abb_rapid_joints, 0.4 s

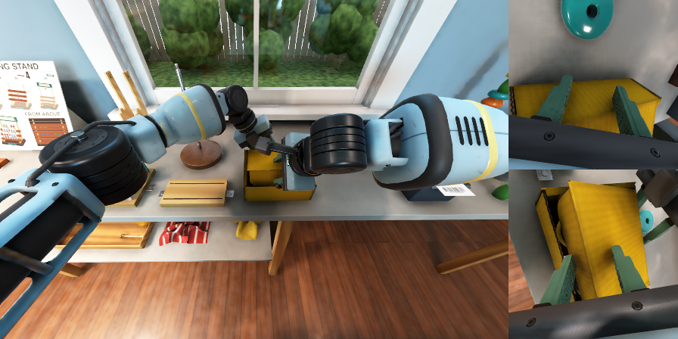R joints 130 35 -93 122 61 -71 -2, 530 -62 106, 55 25 -80, 82 1 57, 45. L joints 121 2 -90 41 114 -68 35, 673 -45 47, 1 -52 -85, 2 -85 52, 51. Torso joints 298. Base. Head 0 46. Camera 227 0 420, 70 0 -72, 0 -100 0
T_ROB_R: MoveAbsJ [130.2,35.3,-93.3,122.1,60.5,-71.3,-2.2], vmax, fine, tool0;
T_ROB_R: g_MoveTo 44.7;
T_ROB_L: MoveAbsJ [121.3,2.1,-90.1,41.4,113.7,-68.4,35.0], vmax, fine, tool0;
T_ROB_L: g_MoveTo 50.9;
Set_torso [298.3];
Set_base [0.0,0.0,0.0];
Set_head [0.0,45.8];

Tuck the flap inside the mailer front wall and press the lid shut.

T_ROB_R: MoveAbsJ [130.3,33.7,-91.2,114.4,75.5,-72.5,-9.9], vmax, fine, tool0;
T_ROB_R: g_MoveTo 47.2;
T_ROB_L: MoveAbsJ [121.2,1.9,-90.1,40.9,113.8,-68.5,34.8], vmax, fine, tool0;
T_ROB_L: g_MoveTo 50.8;
Set_base [-0.1,0.0,0.0];
